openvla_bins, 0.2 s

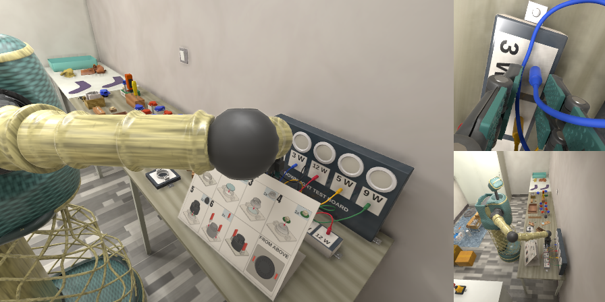R 170 138 943, 2 88 47, 76 -32 56, 26. Base. Camera 685, 4 -85 -53

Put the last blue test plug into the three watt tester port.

130 119 120 128 128 128 59 128 128 128
